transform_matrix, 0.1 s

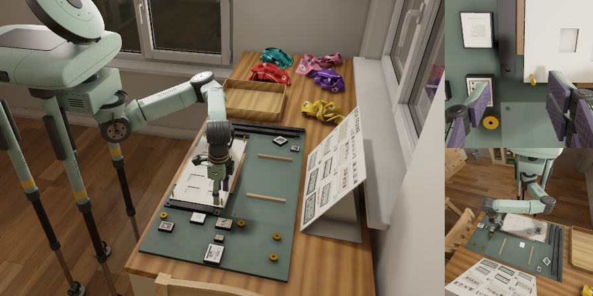R 662 -144 97, -1 0 -100, -1 100 0, 60. Base. Camera 909 -988 922, -22 78 -59, 97 26 -2
matrix: -1.000 -0.011 -0.012 0.662 -0.011 1.000 0.005 -0.144 0.011 0.005 -1.000 0.097; gripper: 0.060
base: 0.000 0.000 0.000

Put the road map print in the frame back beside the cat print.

matrix: -1.000 -0.011 0.001 0.674 -0.011 1.000 0.002 -0.210 -0.001 0.002 -1.000 0.097; gripper: 0.064
